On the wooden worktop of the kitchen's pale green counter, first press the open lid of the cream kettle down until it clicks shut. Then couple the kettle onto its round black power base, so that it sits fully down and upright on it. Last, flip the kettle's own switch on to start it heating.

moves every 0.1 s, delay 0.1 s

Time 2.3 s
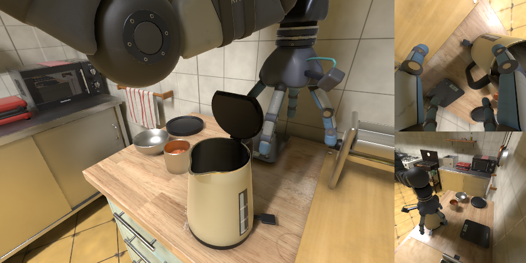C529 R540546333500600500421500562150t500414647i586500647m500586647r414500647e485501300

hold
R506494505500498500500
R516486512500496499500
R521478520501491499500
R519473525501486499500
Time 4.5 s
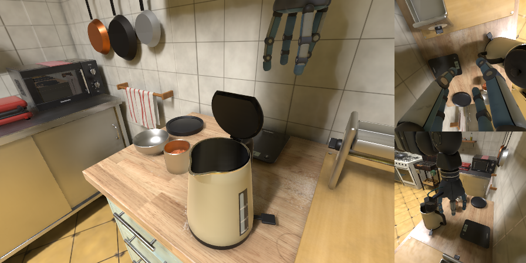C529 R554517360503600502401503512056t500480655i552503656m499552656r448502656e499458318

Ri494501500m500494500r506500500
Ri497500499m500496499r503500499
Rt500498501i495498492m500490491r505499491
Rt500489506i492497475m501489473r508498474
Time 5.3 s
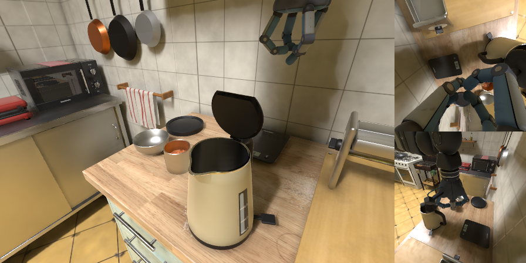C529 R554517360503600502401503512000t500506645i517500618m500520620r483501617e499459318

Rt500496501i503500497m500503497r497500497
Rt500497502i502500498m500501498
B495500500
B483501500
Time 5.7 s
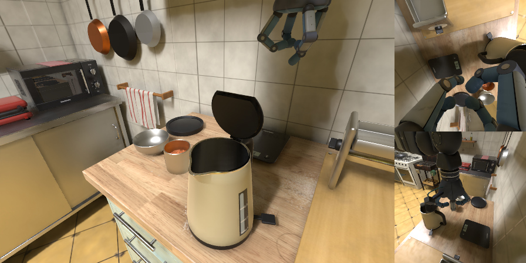C529 R554517360503600502401503512007t500500646i523500609m500523609r477500608e499458318

B468502500
R499501500 B455503500
B447504500
B446504500
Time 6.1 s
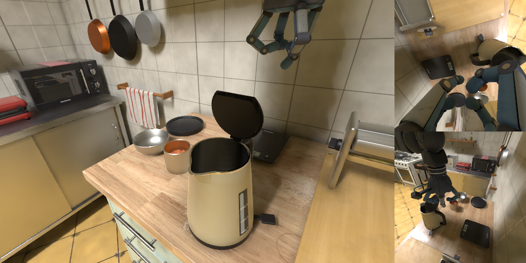C529 R546517351503600502401503512007t500500647i523500608m500523608r477500608e491458309

B450503500
B459502500
B472502500
B488501500
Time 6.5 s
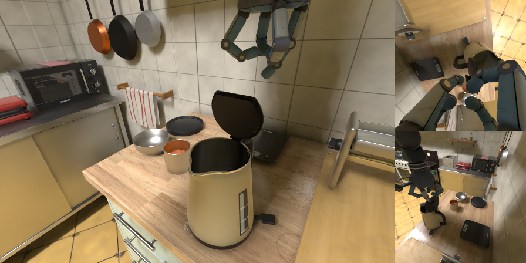C529 R531518334503600502401503512007t500500647i523500608m500523608r477500608e476458292

hold
hold
hold
hold
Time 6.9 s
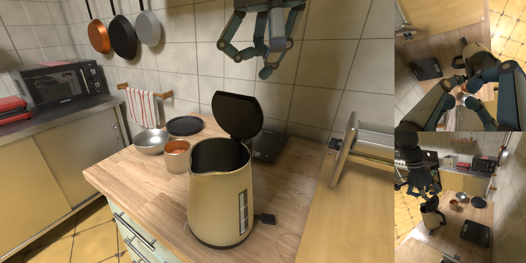C529 R529517332503600502401503512007t500500647i523500608m500523608r477500608e474458290

hold
R504508506502496497500
R507516512504492494500
R508521515505490493500
R508520514505490492500
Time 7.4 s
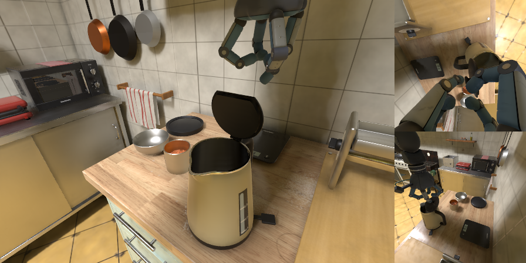C529 R530521335507600505400506506007t500500647i523500608m500523608r477500608e473460290

R500514503503494495500
R491508490501498498500
R485505484
R481505480499500501500
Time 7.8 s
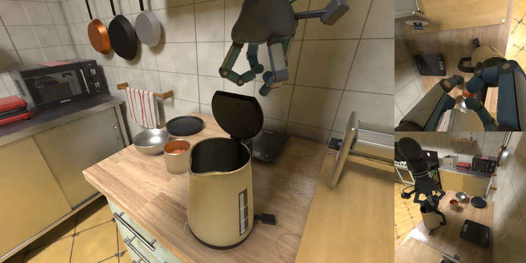C529 R531527337513599510401514497007t500500647i523500608m500523608r477500608e470473288

R479505477498501502500
R479506477498501502500
R480509478
R481512479501500498500
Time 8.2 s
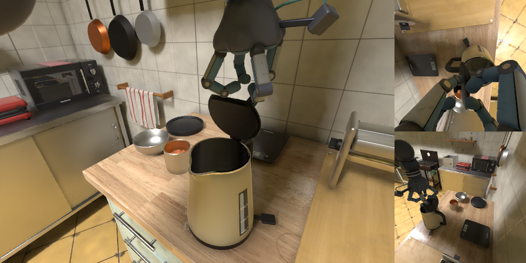C529 R521529327512599509401512498007t500500647i523500608m500523608r477500608e464489283

R482517481502500497500
R484522483500500500500
R488522487498500502500
R491521490497500504500
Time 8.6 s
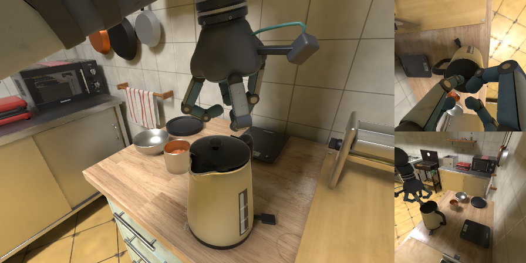C529 R514537318514599510401514498007t500500647i523500608m500523608r477500608e456503276

R495516494498500504500
R498508497
hold
hold
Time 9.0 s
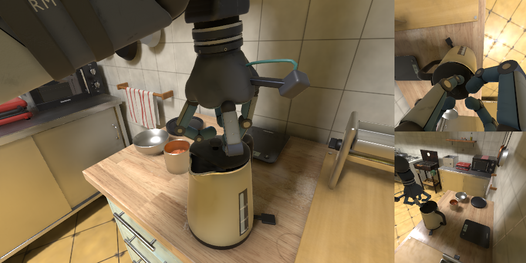C529 R511543315509599507401510497007t500500647i523500608m500523608r477500608e454505274

hold
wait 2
R501500501
hold
hold
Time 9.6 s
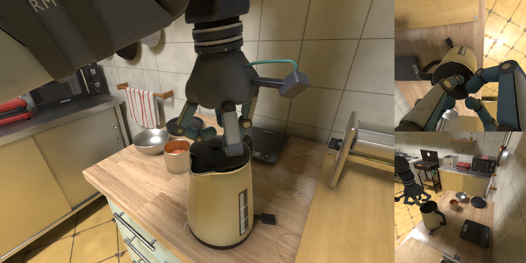C529 R511543315510599507401510497007t500500647i523500608m500523608r477500608e454505274

hold
R500501500498500502500
R500503500496500505500
R500504500495500506500
R499504499
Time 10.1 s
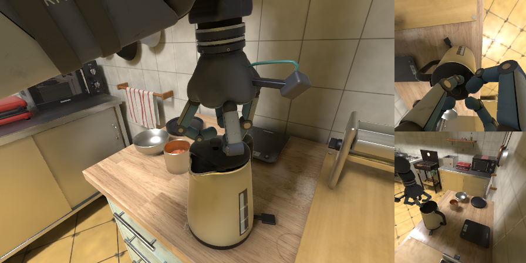C529 R511544315506600504400506497007t500500647i523500608m500523608r477500608e456503275

R499505499
R499506499
R500505500
R500505500
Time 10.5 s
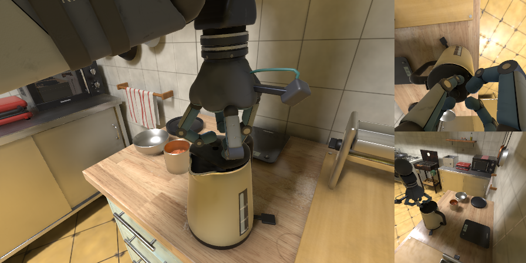C529 R510546315503600502400503497007t500500647i523500608m500523608r477500608e457502276

R500505500
R499506500
R499507500
R498509500t500498501
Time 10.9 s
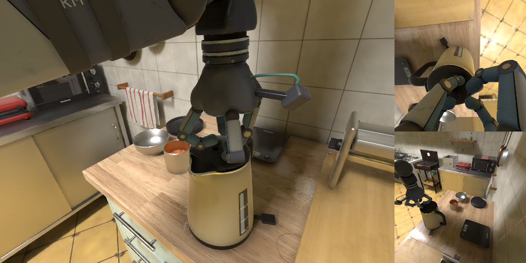C529 R511547315503600502400504497005t500502646i523500608m500523608r477500608e457502275

R497510500t500496502
R496511500t500495503
hold
R499500500500500500500t500494504
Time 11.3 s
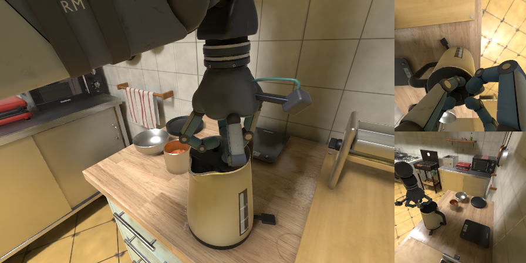C529 R512549315504600502400504497003t500504644i523500608m500523608r477500608e456502275

Rt500493504
Rt500493504
R499502500
Rt500493504
hold
Rt500493504
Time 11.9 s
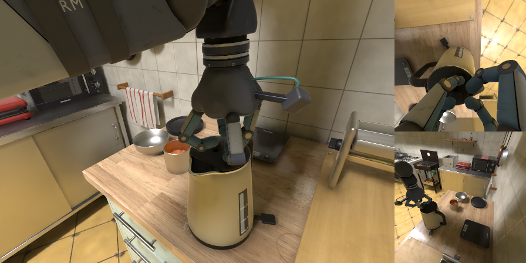C529 R511548315504600502400504497006t500501646i523500608m500523608r477500608e456502275

R499500504
R498496511501500499500t500493504
R498495519499500502500
R499498524494500508500t500498501
R499499519494500509500t500502499
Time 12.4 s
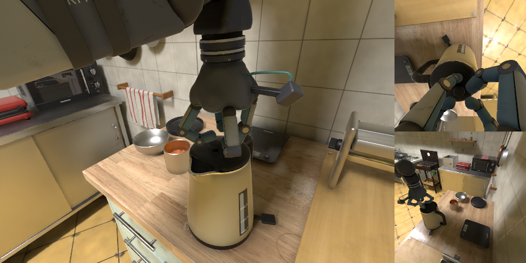C529 R511547318504600503400504497012t500496649i523500608m500523608r477500608e457500278

R498500508t500502499
Rt500504498
Rt500504498
Rt500504497
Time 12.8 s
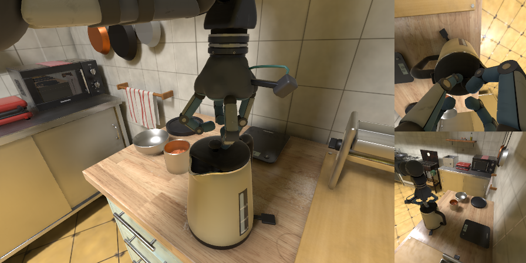C529 R510547324495600496400495497011t500496649i523500608m500523608r477500608e462491284

Rt500505497
R500498500500500499500
R501490501502499497500t500505497
R501482502504499495500
R498479499505500493500t500505497
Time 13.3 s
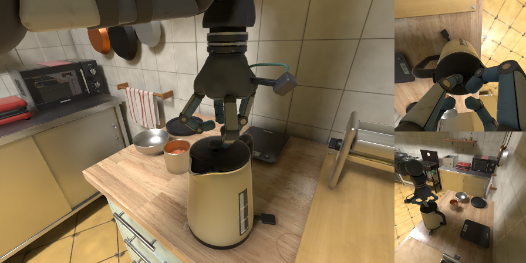C529 R510545324497600498400497497009t500499647i523500608m500523608r477500608e461492284

R494481497505500494500t500500501
R495489497503500497500t500498502
R499496499
R501499500500500500500
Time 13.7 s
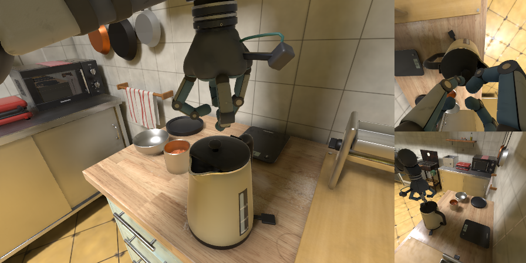C529 R509537324505600504400506496006t500502646i523500608m500523608r477500608e457498281

Rt500499500
R500500500t500498500i500500501m500500501r500500501
Rt500485505i504500513m500504513r496500513
Rt500463509i522500532m500523532r478500532
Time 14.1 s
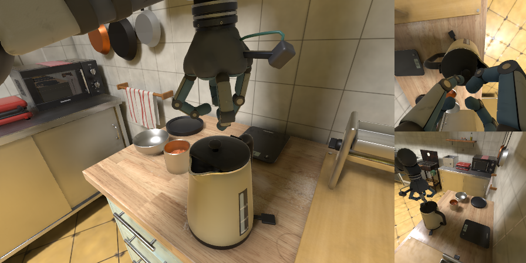C529 R509537324505600504400506496008t500499647i523500609m500523609r477500609e457498281

Rt500436505i548500537m500548537r452500537
Rt500433497i557500524m500557524r443500524
hold
Rt500474492m500520498
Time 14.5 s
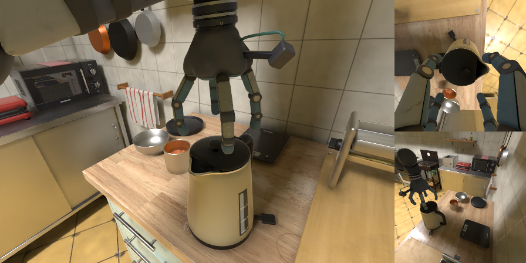C529 R509537324505600504400506496128t500430653i574500648m500574649r426500649e457498281

Ri507500499
Rm500502499r498500499
R500504500t500502499i498500500m500498500r501500500
R500516501498500502500t500506500i495500500m500494500r504500500
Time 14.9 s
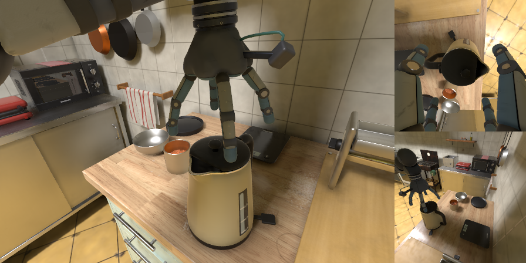C529 R509537324506600504400506496150t500414647i586500647m500585646r415500647e457498281

R499528502497500504500t500507500r505500500
R499531502497500503500i497500500m500495500
R500531500498500502500t500503500i496500500m500495500r504500500
R500529500m500495500r504500500
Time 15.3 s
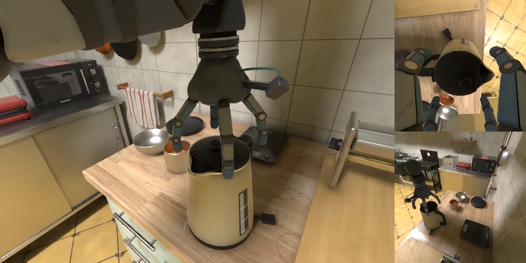C529 R509549324501600500400501496141t500422647i581500647m500578647r420500647e458497282

R500524499t500502500i497500500m500495500r504500500
R499514500500500500500t500502500i497500500m500495500r504500500
R500504500t500503500i497500500m500495500r504500500
Rt500503500i497500500m500495500
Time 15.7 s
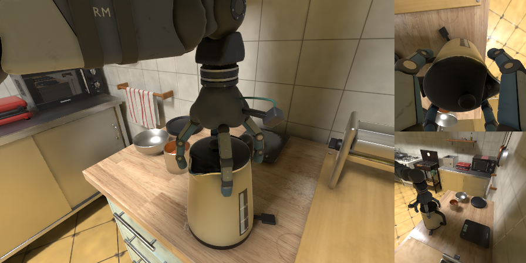C529 R509557324500600500400500496132t500424647i576500647m500572647r425500647e457497281

Rt500503500i497500500m500495500r503500500
Rt500503500i497500499m500495500r503500500
Rt500503500i497500499m500495500r503500500
Rt500503500i497500500m500495500r504500500
Rt500503500i496500500m499500500
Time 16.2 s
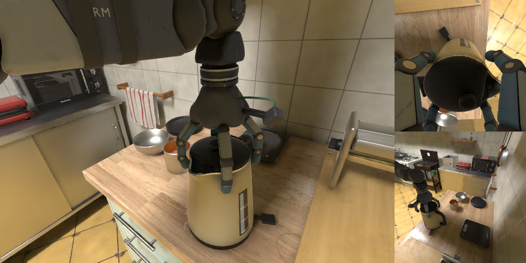C529 R509557324500600500400500496121t500429647i571500647m500566647r429500647e457497281

Rt500503500i495500500m500501500r499500500
Rt500503500
Rt500503500i496500500
Rt500503500i495500500
Rt500499500i495500500r499500500
Rt500498500i495500500
Rt500499500i499500500m500498500
Rt500514500i481500499m500480500r520500501
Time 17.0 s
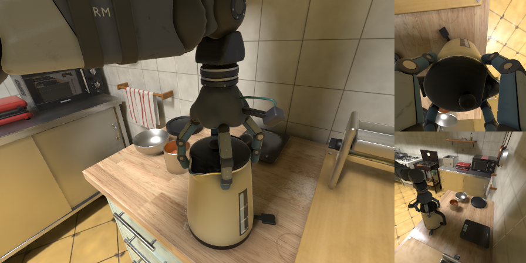C529 R509557324500600500400500496119t500432647i563500647m500567646r428500647e457497281

Rt500527498i464500495m500462496r538500498
Rt500534496i453500489m500452491r549500493
Rm500452491
hold
Rr547501494
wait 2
R500491502
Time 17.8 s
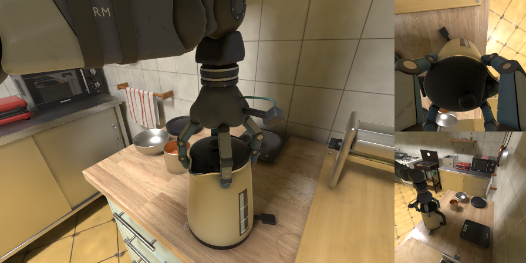C529 R509557324500600500400500496112t500435647i560500647m501564647r432500647e457497281

R500481504500501500500
R500470509
R501464515501503499500
R498457520501505499500
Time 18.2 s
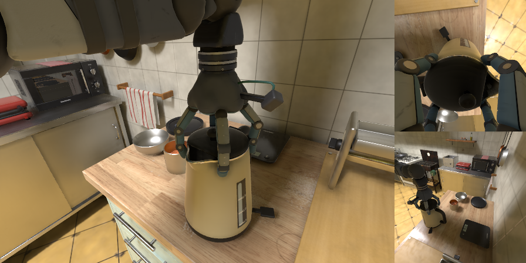C529 R508552325499600499400499497112t500435647i560500647m501563647r432500647e458496283

R495454525501506499500
R491458529501507499500
R486466530501509500500
R478476530501511500500
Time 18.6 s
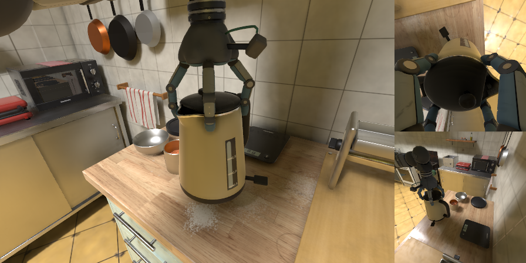C529 R504534337500600499400500508112t500435647i560500647m501563647r432500647e459488290

R471484531501512500500
R466490531501512500500
R466491531501513500500
R465492529501514499500
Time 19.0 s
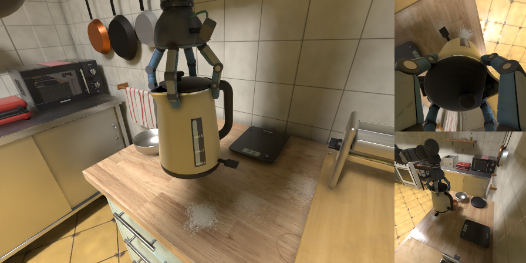C529 R491529350500600499404500527112t500435647i560500647m501563647r432500647e453484298

R463494527500515499500
R461497524500515500500
R461497523501515500500
R460496521501514499500
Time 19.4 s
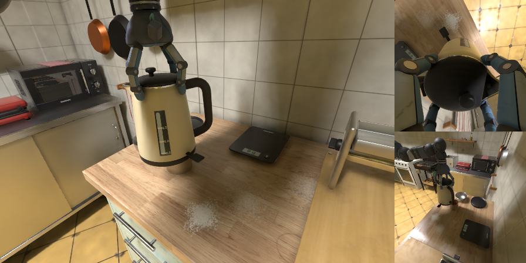C529 R476528360500600499411500545112t500435647i560500647m501563647r432500647e444483305

R459496520501513499500
R458496519501512500500
R458496518501511500500
R459497516500510499500
